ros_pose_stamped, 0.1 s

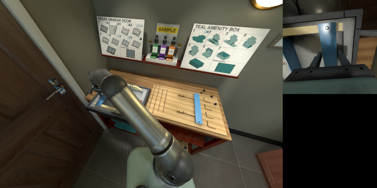R 538 430 79, 0 0 -100, 37 93 0, 54. Base. Camera 10 145 697, 65 -4 -75, -6 -100 0
pose: {position: {x: 0.5384, y: 0.4297, z: 0.0787}, orientation: {x: -0.189, y: -0.982, z: -0.002, w: 0.001}}
gripper: {position: 0.0541}
base: {forward: 0.0000, left: 0.0000, turn_left: 0.000}

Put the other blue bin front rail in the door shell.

pose: {position: {x: 0.5383, y: 0.4287, z: 0.0807}, orientation: {x: -0.189, y: -0.982, z: -0.002, w: 0.000}}
gripper: {position: 0.0611}
base: {forward: 0.0001, left: 0.0000, turn_left: 0.000}
